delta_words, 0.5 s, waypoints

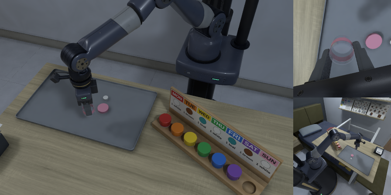R -218 752 646, 0 100 -1, -22 0 98, 40. Base. Camera 871, -1 74 68, 100 1 0

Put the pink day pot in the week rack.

R right 176 up 23 near 85 tipaway 0 close 4 B500500500
